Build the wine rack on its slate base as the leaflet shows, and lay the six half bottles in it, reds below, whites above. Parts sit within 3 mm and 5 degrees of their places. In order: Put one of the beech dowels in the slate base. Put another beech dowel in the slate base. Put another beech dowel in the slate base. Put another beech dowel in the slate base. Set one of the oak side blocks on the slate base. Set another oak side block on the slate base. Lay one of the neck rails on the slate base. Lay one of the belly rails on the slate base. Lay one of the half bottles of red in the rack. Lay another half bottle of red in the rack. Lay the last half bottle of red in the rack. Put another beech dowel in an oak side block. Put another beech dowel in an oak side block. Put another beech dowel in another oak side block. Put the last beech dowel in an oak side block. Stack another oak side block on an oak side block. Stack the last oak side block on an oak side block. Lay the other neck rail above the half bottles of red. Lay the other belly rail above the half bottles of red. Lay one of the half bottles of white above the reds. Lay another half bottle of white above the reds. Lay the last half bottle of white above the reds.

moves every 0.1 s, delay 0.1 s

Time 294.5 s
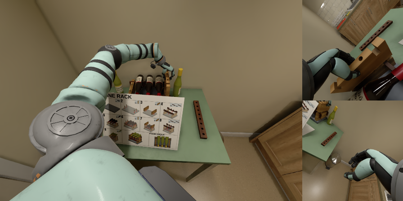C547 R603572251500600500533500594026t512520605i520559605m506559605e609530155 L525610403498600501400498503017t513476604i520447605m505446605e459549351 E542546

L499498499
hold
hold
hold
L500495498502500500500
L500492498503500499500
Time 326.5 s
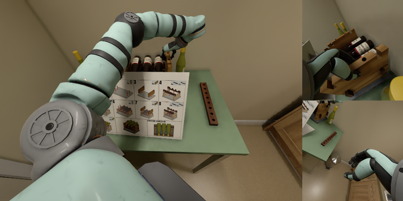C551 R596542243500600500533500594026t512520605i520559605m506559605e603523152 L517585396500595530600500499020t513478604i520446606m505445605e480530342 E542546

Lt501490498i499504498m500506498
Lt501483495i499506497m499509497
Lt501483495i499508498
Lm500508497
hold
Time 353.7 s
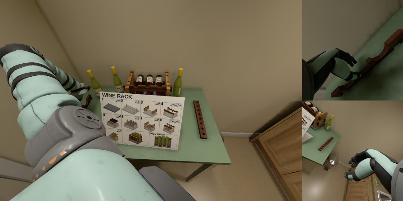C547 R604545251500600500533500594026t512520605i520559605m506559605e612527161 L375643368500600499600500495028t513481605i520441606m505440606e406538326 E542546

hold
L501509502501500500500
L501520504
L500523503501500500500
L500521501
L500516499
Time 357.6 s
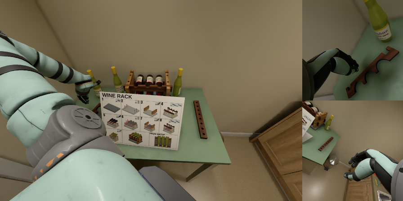C547 R604545251500600500533500594026t512520605i520559605m506559605e612527161 L398627366503600495593495463000t513463604i520456605m505457605e403523316 E542546

L487529495503498501500t500516501i500486501m500488501
L486530495503498502500t500517501i500486501m500485501
L487525496i500489500
L491518497502499501500
L495509497
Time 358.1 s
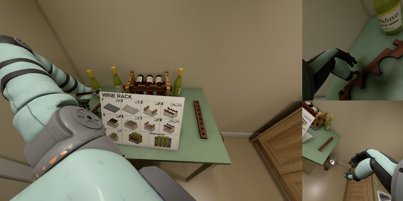C547 R604545251500600500533500594026t512520605i520559605m506559605e612527161 L391642364501600499594499466026t513480605i520442606m505441606e405532323 E542546

hold
hold
hold
hold
L500499500
hold
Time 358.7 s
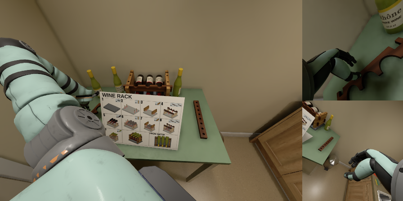C547 R604545251500600500533500594026t512520605i520559605m506559605e612527161 L390643364500600500594499466029t513481604i520440605m505440606e405534324 E542546

hold
L501509499501500501500
L501520500
L500523501
L500521500
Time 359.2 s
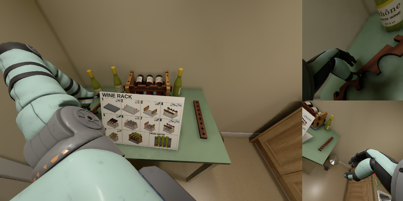C547 R604545251500600500533500594026t512520605i520559605m506559605e612527162 L390648364500600500594500466029t513481604i520440605m505440606e406538326 E542546

L500516499
L500510499
L500504499
hold
hold
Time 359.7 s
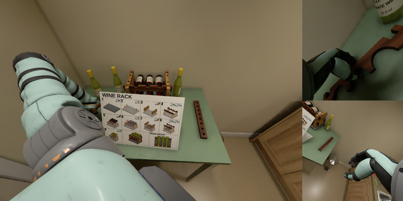C547 R604545251500600500533500594026t512520605i520559605m506559605e612527161 L390657364500600500594500466029t513481604i520440605m505440606e407545329 E542546

hold
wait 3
Lt500494500i500505500m500506500
hold
Lm500506500
Lt500496500i499505500m500506500
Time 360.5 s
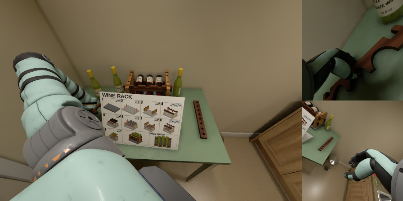C547 R604545251500600500533500594026t512520605i520559605m506559605e612527161 L390657364500600501594501466020t513477605i521444605m505445606e407545329 E542546

Lt500496500i500505500m500506499
Lt500496500i500505500m500501499
Lt499500500i500505500
Lt500499500i500501500m500501500
Lt500492498i499504499m500505499
Lt501484495i498506497m500509497
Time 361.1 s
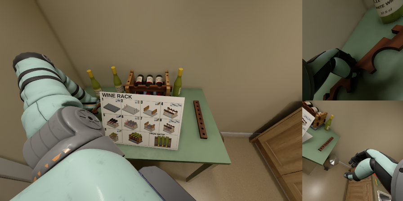C547 R604545251500600500533500594026t512520605i520559605m506559605e612527161 L390657365500600501594501467014t513475605i521449606m505448605e407545329 E542546

Lt502480492i498509496m500510495
Lm499509496
Lt502481493i499509497m499510496
hold
L500495499
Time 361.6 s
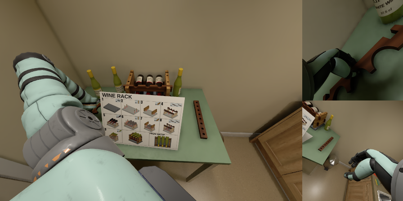C547 R604545251500600500533500594026t512520605i520559605m506559605e612527161 L390657364500600500594501466010t513472604i520450605m505450605e407545329 E542546

L500490499
L500485499
L500482499
L500481499
L501483499
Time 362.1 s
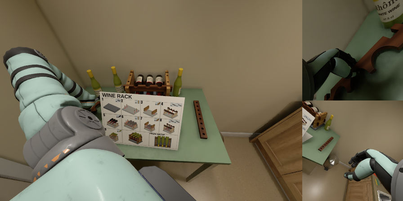C547 R604545251500600500533500594026t512520605i520559605m506559605e612527161 L390651364500600501594501467010t513472604i520450605m505450605e406541327 E542546

L501489499
L500494499
hold
hold
hold
hold
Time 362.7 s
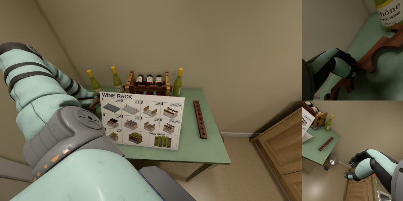C547 R604545251500600500533500594026t512520605i520559605m506559605e612527161 L390647364500600501594501466010t513472604i520450605m505450605e405537326 E542546

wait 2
L504488503499500498500
L509476507497499496500
L514466510495499494500
L517460513494498493500
L519457514494498492500
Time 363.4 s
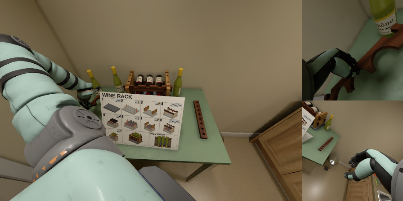C547 R604545251500600500533500594026t512520605i520559605m506559605e612527161 L395637368506600495594493468010t513472604i520450605m505450605e405531323 E542546

L520457514494498492500
L521458513494498492500
L523458512494497491500
L525459511493497491500
L526460510493498491500e498499497
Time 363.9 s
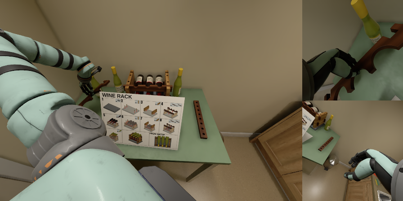C547 R604545251500600500533500594026t512520605i520559605m506559605e612527161 L407614375522596485593475474010t513472604i520450605m505450605e404522317 E542546

L528462508494498491500
L531464507494497490500
L534466505493497490500
L536467503493498490500
L537470501493498490500
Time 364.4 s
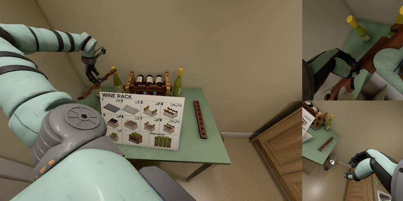C547 R604545251500600500533500594026t512520605i520559605m506559605e612527161 L424595379539589475588456482010t513472604i520450605m505450605e404522317 E542546

L539473499493498490500
L540476496494498490500
L541478494494497489500
L542480491494498489500
L542482489494498489500
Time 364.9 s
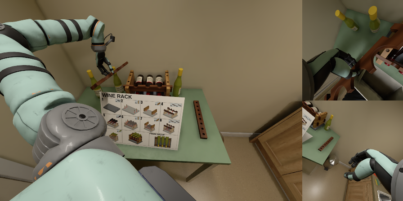C547 R604545251500600500533500594026t512520605i520559605m506559605e612527161 L447582377556576467579439492010t513472604i520450605m505450605e407525322 E542546

L543484487494498489500
L543486486495498489500
L543488484495499489500
L542490482495499489500
L542492480496499489500
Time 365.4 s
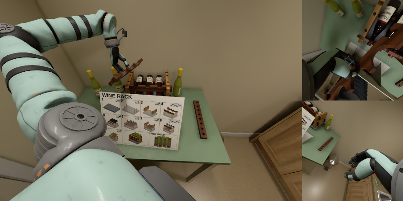C547 R604545251500600500533500594026t512520605i520559605m506559605e612527161 L471574370570560462565424501010t513472604i520450605m505450605e410527327 E542546

L542493478496499489500
L541494476496500489500
L540495475497500489500
L539497474497500490500
L539498473498501490500
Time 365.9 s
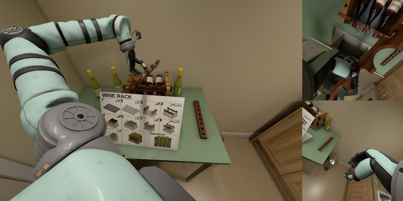C547 R604545251500600500533500594026t512520605i520559605m506559605e612527161 L494571358580543458549413506010t513472604i520450605m505450605e412529330 E542546

L538499471498502489500
L538501470498502489500
L537502470499502490500t502482493m499511495e509506509
L537503470500502491500e513506511
L537504470500502491500
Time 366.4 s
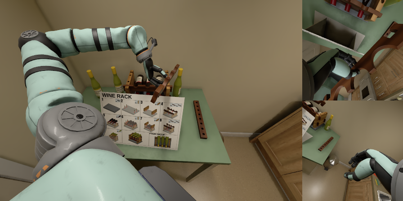C547 R604545251500600500533500594026t512520605i520559605m506559605e611527161 L515571342585527454533406507010t513472604i520450605m505450605e417533335 E542546

L537505469500503491500
L536506469501504491500
L536506470501504492500
L537507469501504492500
L537508469502504492500
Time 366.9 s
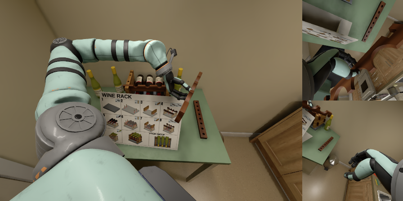C547 R603545251500600500533500594026t512520605i520559605m506559605e611527161 L536574326584514448519402504010t514472604i520450605m505450605e428541343 E542546

L536508469502505493500
L536508470502505493500
L536509471502505493500
L534509472501505494500
L529507475501504495500
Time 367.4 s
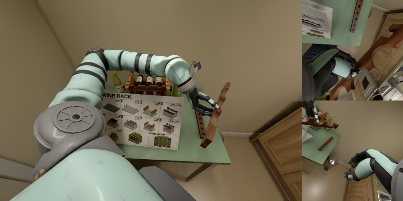C547 R603545251500600500533500594026t512520605i520559605m506559605e611527161 L556579310579506440507400499010t514472604i520450605m505450605e448551350 E542546

L524506480501503496500
L516507486501502497500
L508507491501501498500e511503500
L502504496
hold
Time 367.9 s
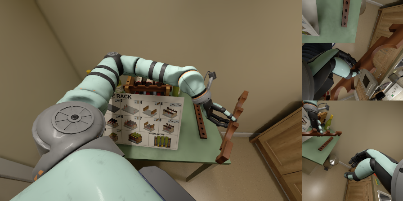C547 R603545251500600500533500594026t512520605i520559605m506559605e611527161 L565583302577503436501400497010t514472604i520450605m505450605e462556351 E542546

hold
hold
L499499499
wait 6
L498498500
L497498500
Lt500482494
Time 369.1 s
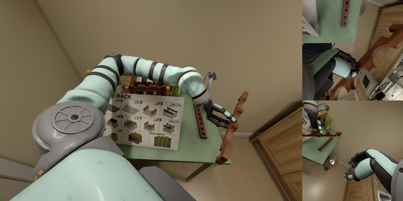C547 R603545251500600500533500594026t512520605i520559605m506559605e611527161 L566583302577503436501400497010t514472604i520450605m505450605e462556351 E542546

hold
hold
R492502506500495499500t500499499i500501500m500501500
R485505513501489497500
R480507518501484496500t500499500 L499499500
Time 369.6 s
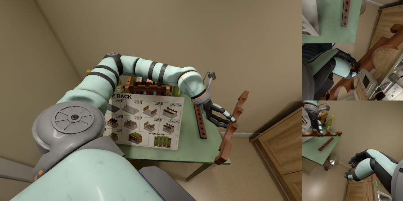C547 R602545252501600500530500595026t513520605i520559605m506559605e612528163 L565583302577503436501400497010t513473605i520450605m505450605e462556351 E542546

R477509521501482496500
R475510522501482496500
R475509521501482496500
R475509520501481496500
R475510520502481497500
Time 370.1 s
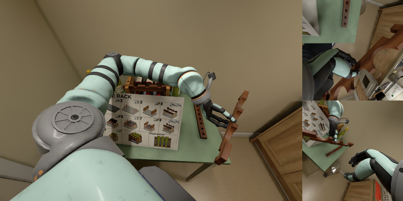C547 R591551263508600503498498600028t512519605i520560605m506560605e620534178 L565584302577503436501400497010t513473605i520450605m505450605e462556350 E542546

R476510520502482497500
R476510520502482496500
R476509521502482496500
R475510521501482496500e501518540
R475510520501481496500
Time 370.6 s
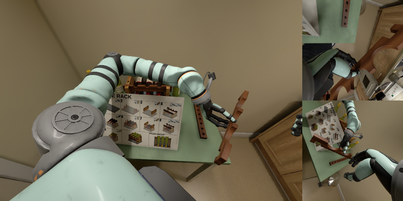C547 R578557275514599509463497593028t512519605i520560605m506560605e623542197 L565584302577503436501400497010t513473605i520450605m505450605e462556351 E542546

R475510520502481496500
R476509519502482496500
R477509518502483496500
R480508516502486497500
R483507513502488497500
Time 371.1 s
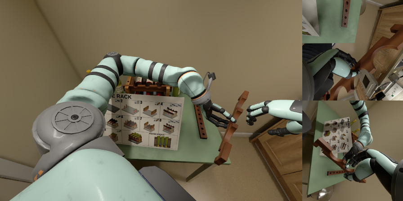C547 R565563287517597516433499575028t512519605i520560605m506560605e621550216 L565584302577503436501400497010t513473605i520450605m505450605e462556350 E542546

R486504509501491498500
R490503506501493499500
R495501503501496499500
hold
hold
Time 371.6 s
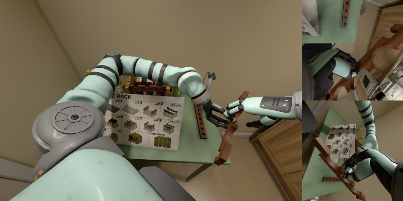C547 R559566292518596521422501563028t512519605i520560605m506560605e618553224 L565584302577503436501400497010t513473605i520450605m505450605e462556350 E542546

hold
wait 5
R500499497
hold
R500499498
hold
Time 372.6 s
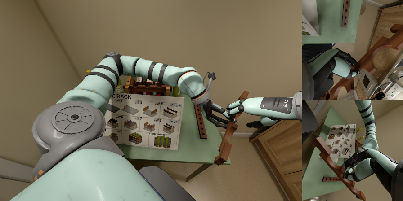C547 R559566292518596521422501563028t512519605i520560605m506560605e619553224 L565584302577503436501400497010t513473605i520450605m505450605e462556350 E542546

hold
R499510499501500500500e500514498 Lt502482493m500511494
R499520499503501500500e499525496
R499523499e498525496
R500521500
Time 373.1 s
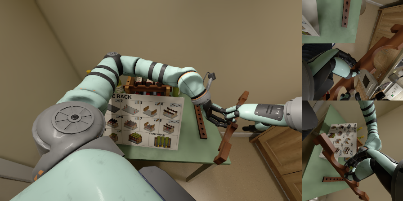C547 R559572292518596523423499564028t512519605i520560605m506560605e619559223 L565584302577503436501400497010t513473605i520450605m506450605e462556350 E542546

R501516500
R500511500
R499505499
hold
hold
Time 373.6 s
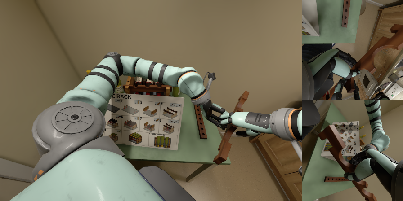C547 R560579292518596523423499564028t512519605i520560605m506560605e618566222 L565584302577503436501400497010t514473604i520450605m507451605e462556350 E542546

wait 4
Rt500506500i500496500m500495500
hold
Rm500495500
Rt500505500i500496500m500495500
Rt500505500i500496500m500495500
Rt500505500i500496500m500495500
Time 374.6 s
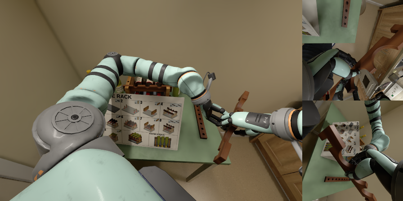C547 R560579292518596523423499564017t513525605i520555605m506554605e618566222 L565584302577503436501400497010t514473604i520450605m507451605e462556350 E542546

Rt500505500i500496500
Rt500500499i500496500m500500499
R500499499t500502499i500499500m500498499
Rt501511497i499498499m499494498
Rt502519494i499494498m499491497
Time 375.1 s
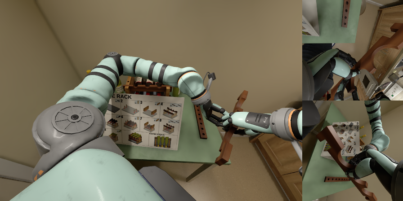C547 R560579292518596523423499564012t513527605i520551605m506552605e618566222 L565584302577503436501400497010t514473604i520450605m507450605e462556350 E542546

Rt503524491i498491497m499488495
Rt502522491i498490496
Rm499487494
Li498507497
hold
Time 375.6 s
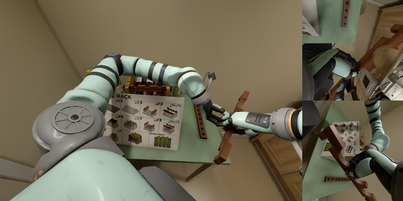C547 R560579292518596523423499564009t513530604i519551605m505551606e618566222 L565584302577503436501400497010t514473604i520450605m507450605e462556350 E542546

hold
Lt501490497i500504499m499506497
Lt500501500i501500500m500501500
Li500499500m500499500
Lt500502500i500499500m500499500
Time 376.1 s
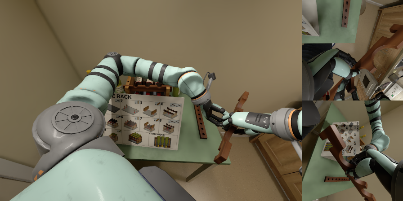C547 R560579292518596523423499564009t512530605i519551605m504551606e618566222 L565584302577503436501400497011t514473605i520449605m507450605e462556350 E542546

Lt500502500i500498500m500498500
Lt500503500i500498500m500498500
Lt499507500i500492500m500490499
Lm499492500
Lm499494500
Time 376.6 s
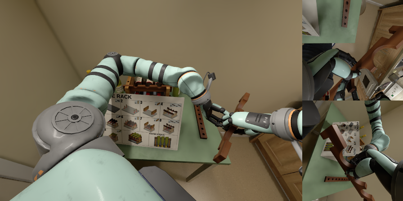C547 R560579292518596523423499564009t513530605i519551605m504551606e618566222 L565584302577503436501400497020t514477605i520445605m507445605e462556350 E542546

hold
hold
hold
Rt501521491 L495499503
L486498510
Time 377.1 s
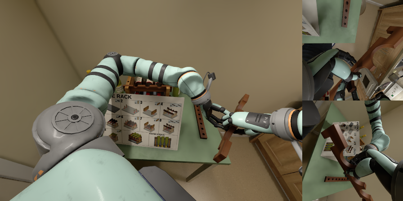C547 R560579292518596523423499564009t513530605i519551605m504551606e618566222 L565584302577503436501400497030t513482605i520439605m506439605e462556350 E542546

L476496518
L468494525
L465491527
L467487525
L473486521
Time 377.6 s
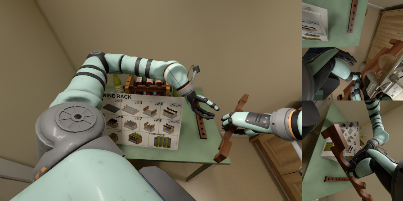C547 R560579292518596523423499564009t512530605i519551605m504551606e618566221 L552582313577503436501400497030t513482605i520439605m506439605e445553349 E542546

L479487517
L487491510
L495496503
hold
hold
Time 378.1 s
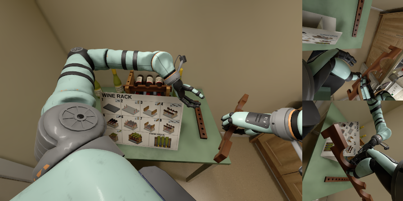C547 R560579292518596523423499564009t512530604i519551605m504551606e618566222 L542577321577503436501400497030t513482605i520439605m506439605e435549346 E542546

hold
hold
hold
Rt500521491 L500498497
hold
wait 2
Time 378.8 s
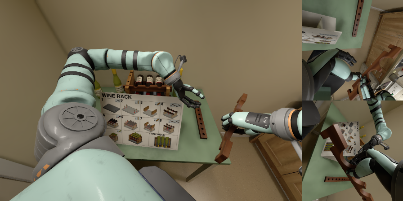C547 R560579292518596523423499564009t512530604i519551605m504551606e618566222 L542577320577503436501400497030t513482605i520439605m506439605e435549346 E542546

R494511503502499498500 L500499499
R489525508503498496500
R486533511504497495500
R485537513505497495500e483537508
R486540513505496495500e481540504
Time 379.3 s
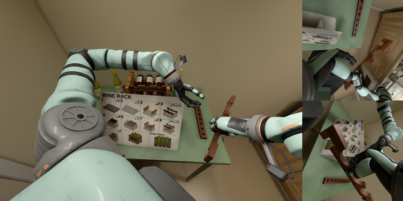C547 R556591297522593528421501561009t511530604i519551605m504551606e615574224 L542577321577503436501400497030t513482605i520439605m506439605e435549346 E542546

R489541512505494495500e481538499
R492542511505492496500
R496542511505490498500
R500542512504488499500
R503542513503487499500
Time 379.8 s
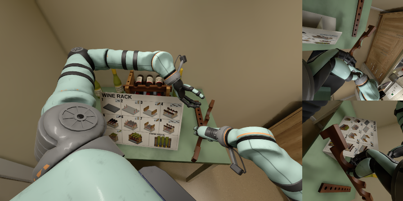C547 R551615305523589539413501549009t511530604i519551605m504551606e605593223 L542577321577503436501400497030t513482605i520439605m506439605e435549346 E542546

R506541515501485500500e491512499
R508538516499483501500e492506507
R509534517497484501500e491501515
R509530518495485501500e489498521
R507524516495487501500
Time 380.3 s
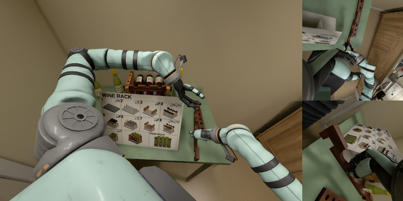C547 R554636314510591541402501522009t511530604i519551605m504551606e600598225 L542577321577503436501400497030t513482605i520439605m506439605e435549346 E542546

R506518512496490501500
R504513507497494500500
R502509503499497500500
R501504500500499500500
hold
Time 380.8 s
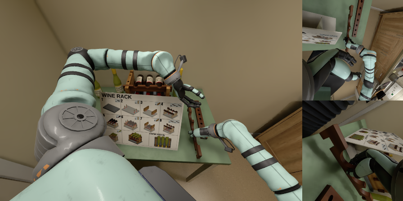C547 R556646320503593536400501508009t511530604i519551605m504551606e594597234 L542577320577502436501400497030t513482605i520439605m506439605e435549346 E542546

hold
hold
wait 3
R500505498501501500500
R500510497501502501500
R499507498
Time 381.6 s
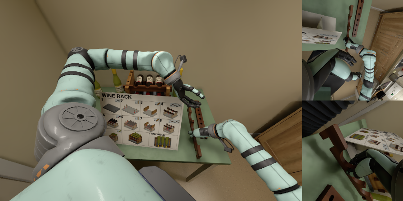C547 R557647320504593536400501508009t511530604i519551605m504551606e594598234 L542577320577502436501400497030t513482605i520439605m506439605e435549346 E542546

hold
hold
hold
hold
hold
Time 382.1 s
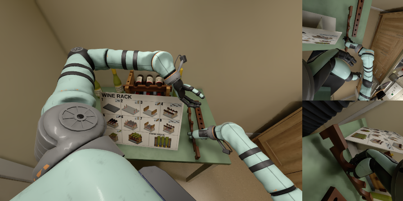C547 R556649320504593537400500509009t511530604i519551605m504551606e593599233 L542577320577502436501400497030t513482605i520439605m506439605e435549346 E542546

hold
R501504498501501500500
R501510498
R500510498
R500507498
R500503498
